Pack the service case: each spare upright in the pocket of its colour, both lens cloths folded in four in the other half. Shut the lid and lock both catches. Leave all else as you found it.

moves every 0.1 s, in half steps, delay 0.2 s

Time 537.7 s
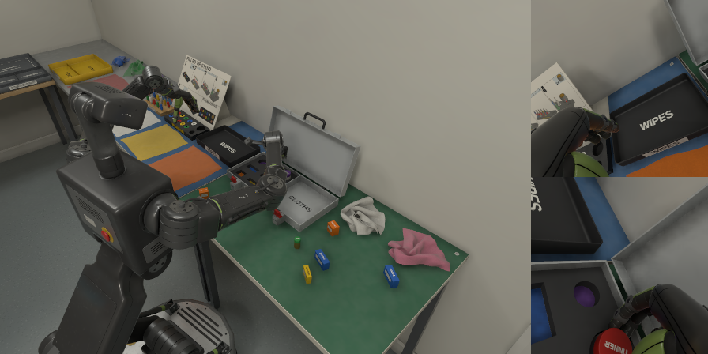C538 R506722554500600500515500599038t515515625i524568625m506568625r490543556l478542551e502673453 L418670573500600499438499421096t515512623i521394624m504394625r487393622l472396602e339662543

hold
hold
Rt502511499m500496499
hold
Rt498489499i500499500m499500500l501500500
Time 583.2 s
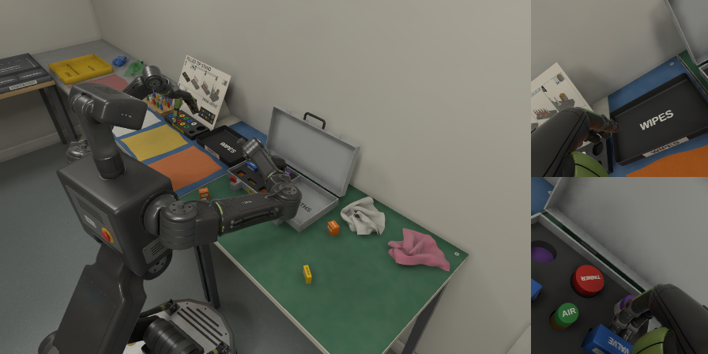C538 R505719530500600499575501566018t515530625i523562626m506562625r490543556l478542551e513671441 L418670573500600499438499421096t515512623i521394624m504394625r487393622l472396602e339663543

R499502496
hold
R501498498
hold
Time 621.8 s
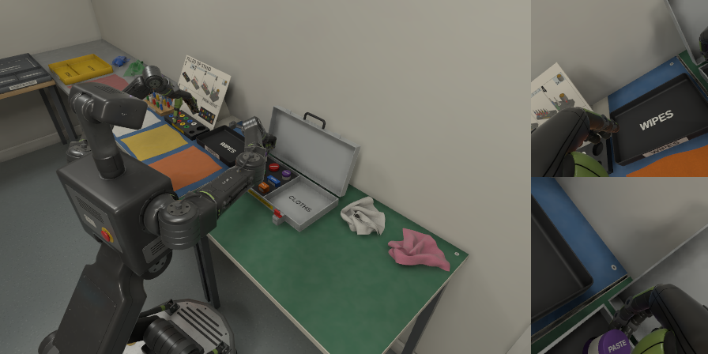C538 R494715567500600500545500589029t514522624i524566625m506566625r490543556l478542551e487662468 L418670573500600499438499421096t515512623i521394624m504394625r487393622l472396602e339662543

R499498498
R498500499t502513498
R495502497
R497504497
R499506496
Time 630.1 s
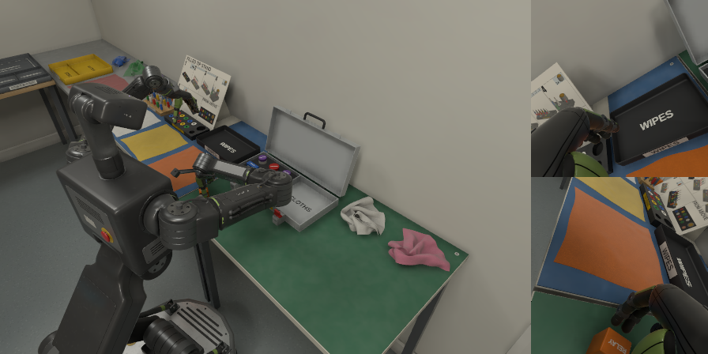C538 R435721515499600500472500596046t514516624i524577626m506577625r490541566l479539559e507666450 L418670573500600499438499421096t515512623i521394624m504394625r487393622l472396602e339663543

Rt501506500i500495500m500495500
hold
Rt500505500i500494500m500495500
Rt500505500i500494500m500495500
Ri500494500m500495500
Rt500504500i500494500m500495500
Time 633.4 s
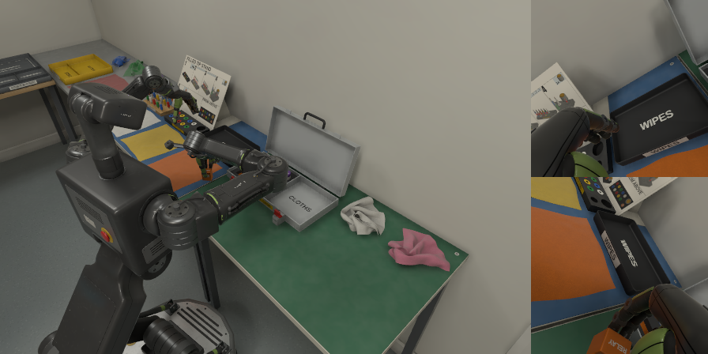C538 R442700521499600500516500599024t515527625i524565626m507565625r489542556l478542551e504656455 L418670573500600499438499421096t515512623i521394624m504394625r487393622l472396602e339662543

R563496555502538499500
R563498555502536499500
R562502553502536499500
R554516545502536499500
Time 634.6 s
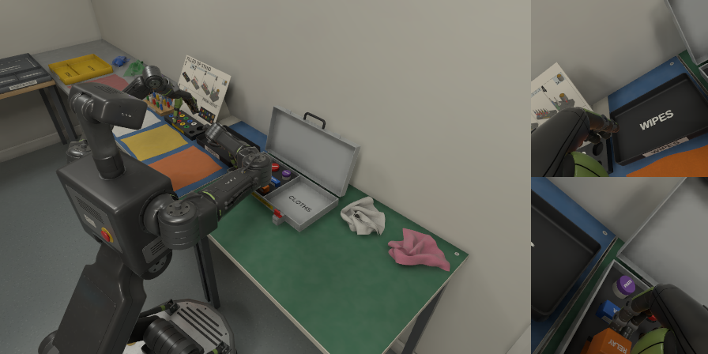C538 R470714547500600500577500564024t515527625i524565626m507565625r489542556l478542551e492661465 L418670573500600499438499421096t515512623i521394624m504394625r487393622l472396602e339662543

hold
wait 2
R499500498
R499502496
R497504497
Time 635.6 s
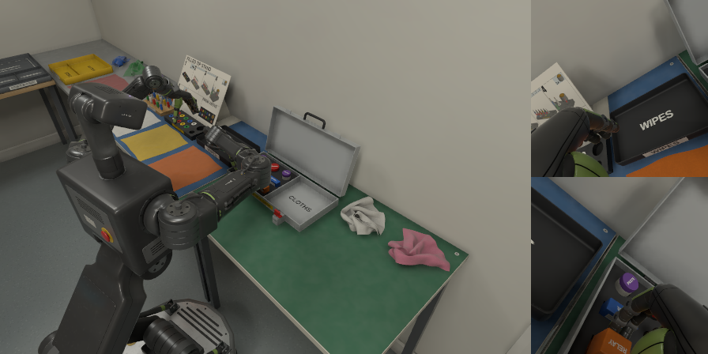C538 R470716547500600500577500564024t515527625i524565626m507565625r489542556l478542551e492662465 L418670573500600499438499421096t515512623i521394624m504394625r487393622l472396602e339662543

R501510496e497504503
R501508498
R501506498
Rt503514496m499494498
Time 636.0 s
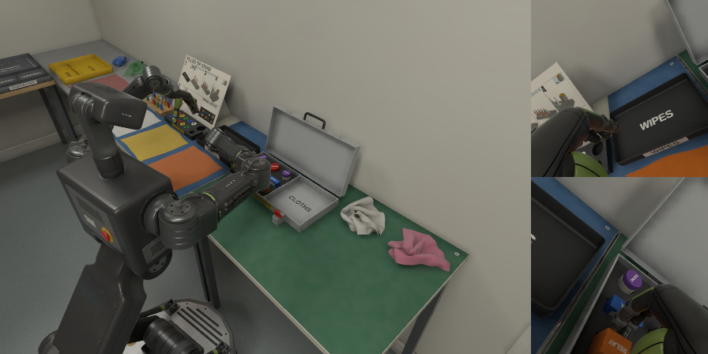C538 R470718547500600500577500564024t515527625i524565626m507565625r489542556l478542551e492664465 L418670573500600499438499421096t515512623i521394624m504394625r487393622l472396602e339662543

R499502498
hold
hold
hold
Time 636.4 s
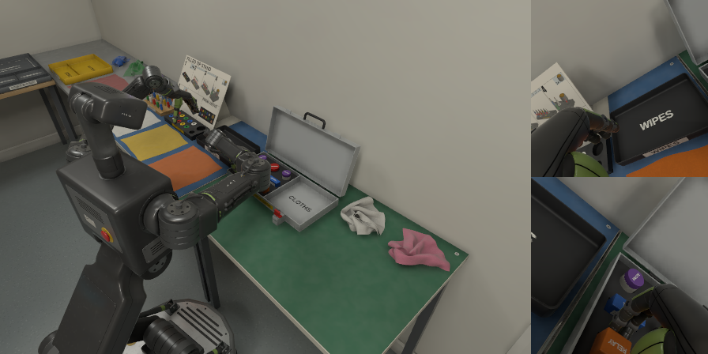C538 R470720548500600500577500564024t516527624i524565626m506565625r489542556l478542551e491665465 L418670573500600499438499421096t515512623i521394624m504394625r487393622l472396602e339662543

Rt501507499i499496499m500497499
Rt500500501i500499500m500499500
Rt500498500i500502500m500502500
Rt500497499i500504500m500505500
R501498496t500495499i500509500m500507500r500499502l500499501
Rt500496500i500506500m500505500r501497503l501497503
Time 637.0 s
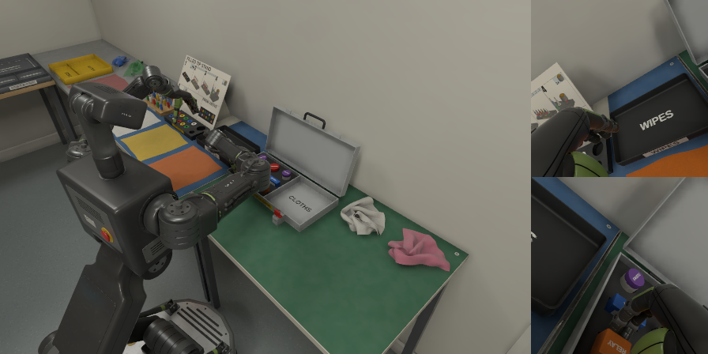C538 R470720548500600500577500564027t515524625i524566626m506566625r489542556l478542551e491665465 L418670573500600499438499421096t515512623i521394624m504394625r487393622l472396602e339662543

Rt500499500r500499506l500499504
Rr500499504l500499503
Rl501499505
Ri500499499r500500502l501499504
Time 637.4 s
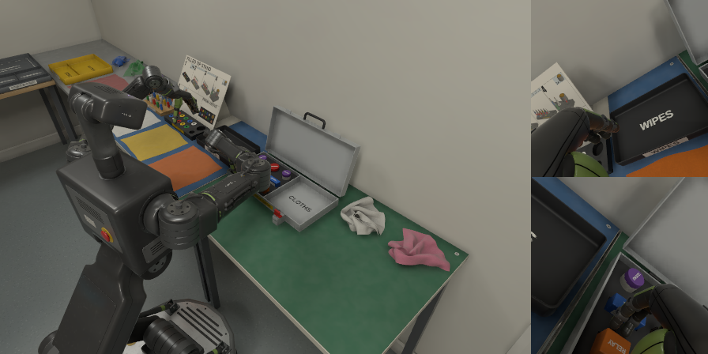C538 R470720547500600501577500564038t515520624i524573626m506572625r490540560l478540554e492665465 L418670573500600499438499421096t515512623i521394624m504394625r487393622l472396602e339662543

Rr500500502l501500503
Rr500500502
Rr500500502l500500501
Rr500500502
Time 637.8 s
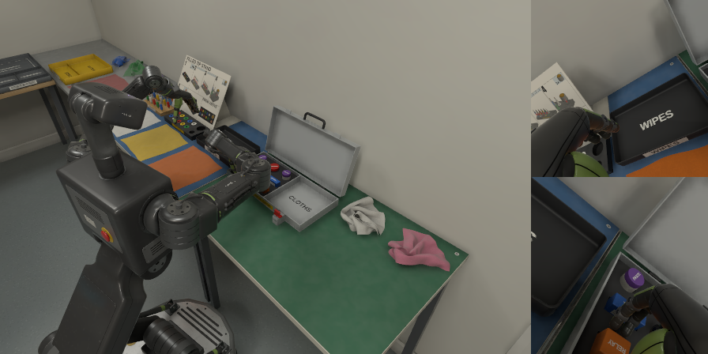C538 R470720547500600500577500564036t515521624i524572625m506572625r490540564l479539559e492665465 L418670573500600499438499421096t515512623i521394624m504394625r487393622l472396602e339662543

Li501500500r500508501l500501501
Li502500500m501500500r500538496l502520507
Lm502500500r502562471l505552498
Lr503551451l507561471
Li501500500r503523453l505538452
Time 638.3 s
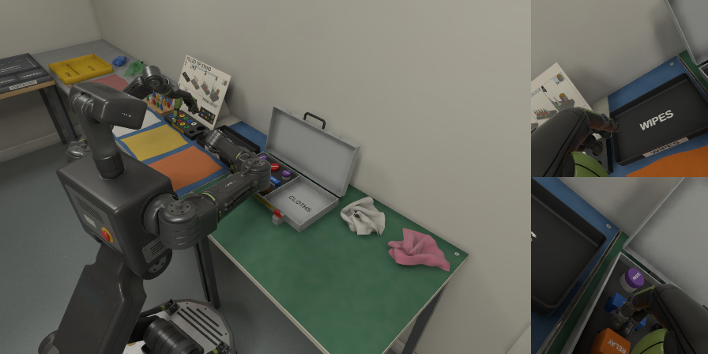C538 R470720547500600500577500564036t515521624i524572625m506572625r490540566l479539559e492665465 L418670573500600499438499421096t515512623i523395624m505394625r487422620l473410608e339662543

Ll502511465
Ll500499484
Lr500500498
R499486498t500498500i500502500m500502500 L504500493t500489501i500515501m500512500r500500499
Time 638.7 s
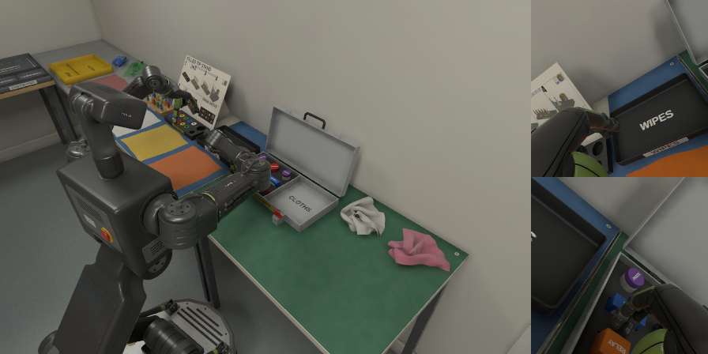C538 R470720547500600501577500564036t515521624i524572625m506572625r490540566l479539559e492665465 L418670573500600499438499421096t515512623i524395624m506394625r490460568l479462563e339662543

R499464498500496500500 L509504487500502500500t500488501l500500499
R499440498500492500500 L517510481500506500500t500486501i500512500m500512500
R501420496500488500500 L524514475500508500500t500488500i500511500m500512500
R507416488500486500500 L529516469500508500500t500488500i500512500m500512500
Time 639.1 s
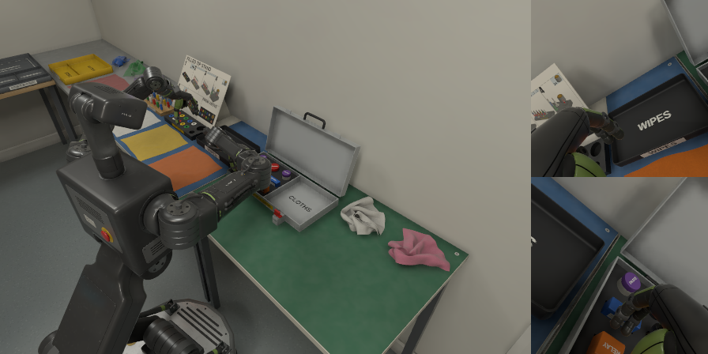C538 R470715548500600500576500565039t515520624i524574625m506574625r490540566l479539559e492663465 L419671572500600499438499422079t515501624i524409626m506405625r490460566l478461560e339663543

R520424474500486500500 L530518467502508499500t500488500i500511500m500512500
R538444456498486501500 L530520467502510499500t500489500i500505500m500511500
R553466438498484501500e566490438 L530520467500510500500t500497500i500504500m500505500
R564480424500484500500e574500421 L532520466500510500500t500498500m500504500
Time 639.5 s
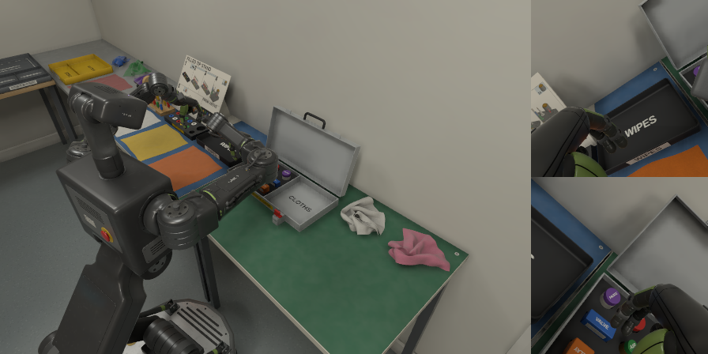C538 R473699544500600501569499572040t515519624i524574625m506574625r490540566l479539559e497654461 L425675566500600500433500426050t515486625i524422626m506420625r490460566l478461560e342665543

R567486419501484502500e571502412 L532520466500508500500
R567486419499484502500e561502406 L530518467500508500500t500491499i500505499m500505499r500500498l501500498
R565488420498484501500 L530520467500510500500t500497500i500502500m500502500r500500499l501500500
R565486420498486501500 L531520469502510499500i500499500m500499500r500500501
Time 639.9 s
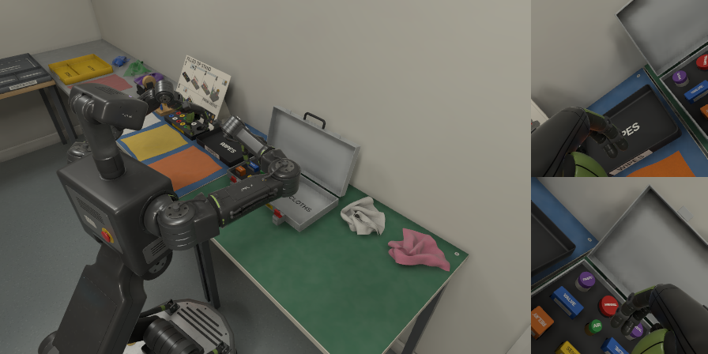C538 R487695529500600501560499580040t515519624i524574625m506574625r490540566l479539559e512653445 L432680559500600499428500431042t515483625i524425626m506426625r490460566l478461560e346668544

R567486419498486501500 L530520467500510500500r500500501l500500501
R562486425500486500500 L527518470500508500500t500502500
R555486435500486500500 L524516473500506500500t500501500
R541490447498490501500 L519512478500506500500
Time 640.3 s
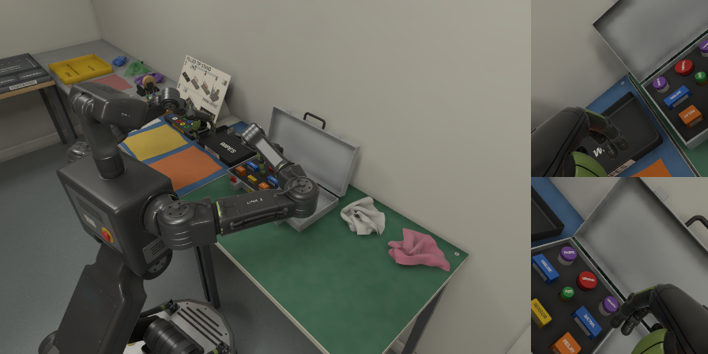C538 R501692512500600500551500586040t515519624i524574625m506574625r490540566l479539559e523653424 L438685552500600499423500436039t515480625i524426625m506426625r490460566l479461560e350671544

R529492463498494501500 L515508486
R518494476500496500500 L508506492502502499500
hold
hold
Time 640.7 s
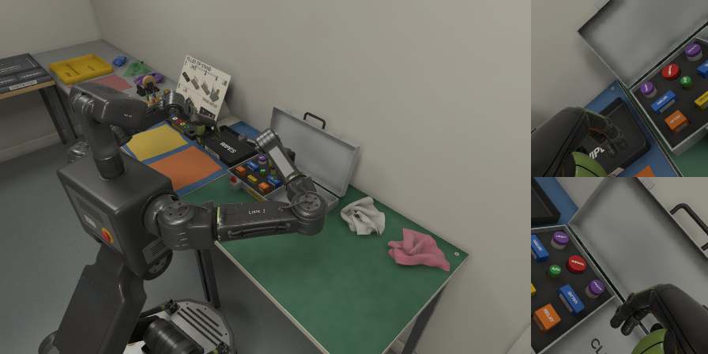C538 R510690502500600500544500590040t515519624i524574625m506574625r490540566l479539559e526652409 L443688549500600500421500439040t515481624i524426625m506426625r490460566l479461560e354673544

hold
hold
L498496499
R498498499 L497494497
hold
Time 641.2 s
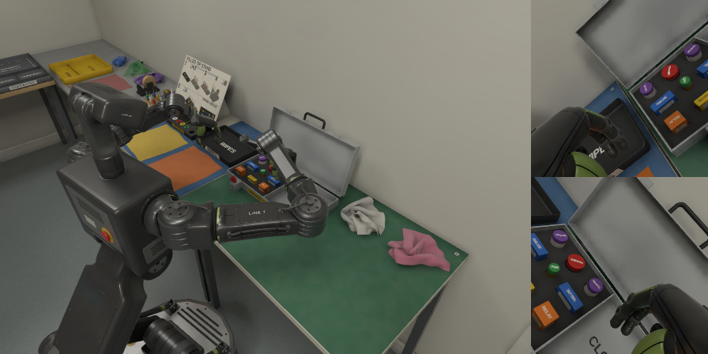C538 R511690502500600500544500590040t515519624i524574625m506574625r490540566l479539559e526652407 L443688548500600500421500439040t515481624i524426625m506426625r490460566l479461560e354673544

hold
hold
B500498499
B502492496
R499498498 L499498498 B504483491
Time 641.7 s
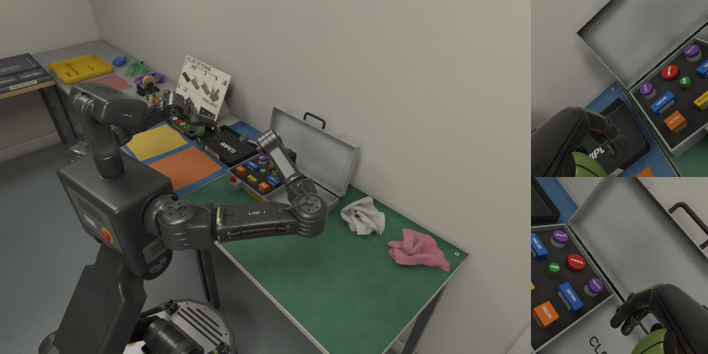C538 R510690502500600500544500590040t515519624i524574625m506574625r490540566l479539559e526652407 L442687548500600500421500439040t515481624i524426625m506426625r490460566l479461560e354673544

B505474486
B506465482
B508457478
B509450474
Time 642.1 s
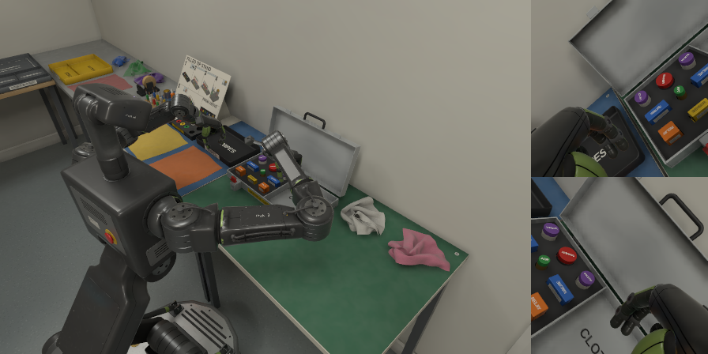C538 R515690498501600500546500589040t515519624i524574625m506574625r490540566l479539559e531652401 L448687546501600500420501441040t515481624i524426625m506426625r490460566l479461560e363673542

B510445471
B510441469
B510437467
B511434465
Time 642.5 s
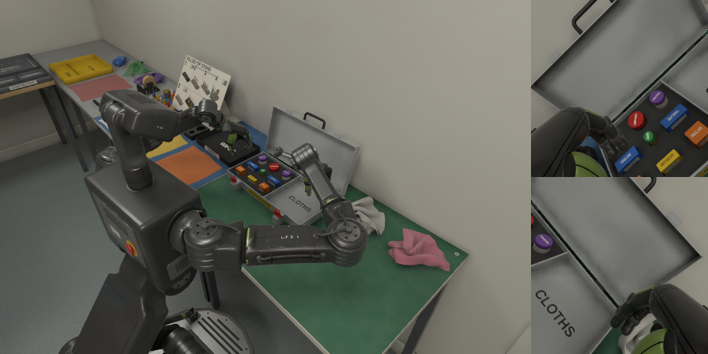C538 R541690477500600500553500585040t515519624i524574625m506574625r490540566l479539559e548652381 L478687530500600500415500447040t515481624i524426625m506426625r490460566l479461560e391673534

R499498496 B511433465
B511435466
B511436466
B511439468
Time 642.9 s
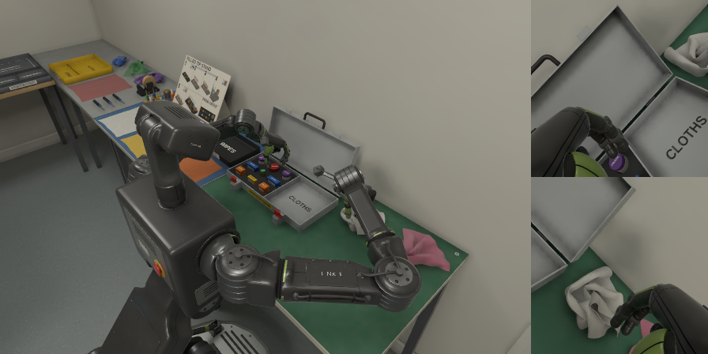C538 R571690448500600500561500579040t515519624i524574625m506574625r490540566l479539559e567652353 L513687507500600500410500456040t515481624i524426625m506426625r490460566l479461560e426673520

B510443470
B509449473
B508455476
B507463481
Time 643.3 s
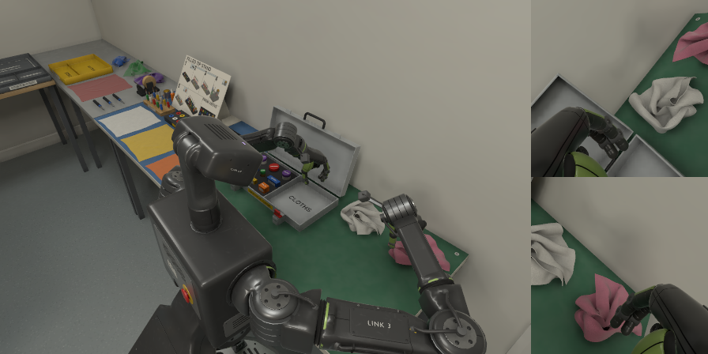C538 R596690418500600500569500573040t515519624i524574625m506574625r490540566l479539559e583652323 L544687482500600500406500465040t515481624i524426625m506426625r490460566l479461560e458673504

B505471485
B504480489
B502489494
hold
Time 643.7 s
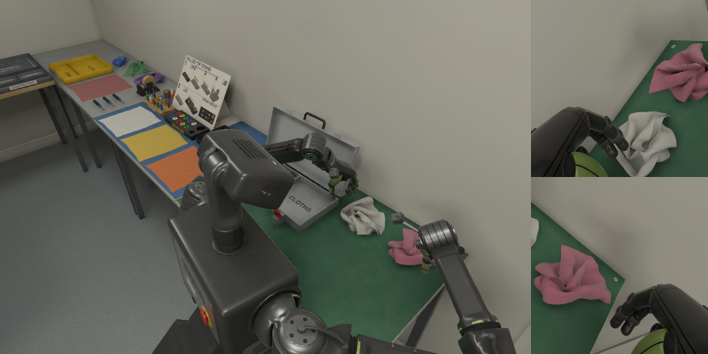C538 R610691398500600500573500569040t515519624i524574625m506574625r490540566l479539559e591652305 L562687465500600501404500471040t515481624i524425625m506426625r490460566l479461560e478673492

hold
hold
hold
hold
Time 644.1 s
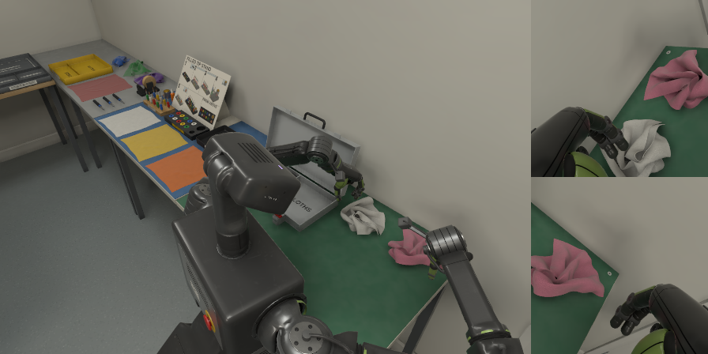C538 R611690395500600500574500568040t515519624i524574625m506574625r490540566l479539559e592652301 L565687463500600500404500472040t515481624i524425625m506426625r490460566l479461560e481673490

hold
hold
hold
L516504500t500498500i500503500m500502500
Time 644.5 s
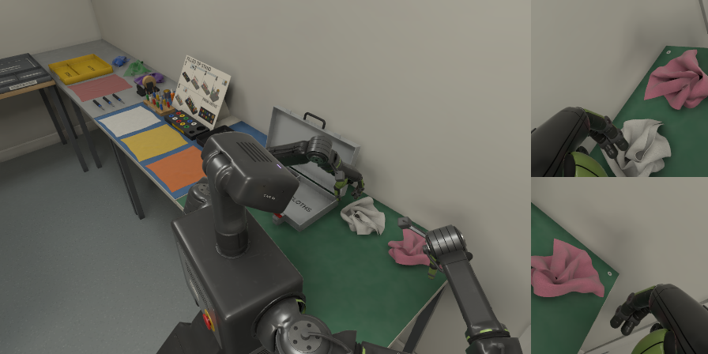C538 R612690395500600500574500568040t515519624i524574625m506574625r490540566l479539559e592652301 L565687463500600500404500472040t515481624i524425625m506426625r490460566l479461560e481673490

L537510498t500494500i500502500r500500499l500500499
L557518495500498500500t500498500i500502500r499500500
L569522495t500494499i500503500m500503500r500500499
L579524495500498500500t500501500i500501500m500501500r500500501
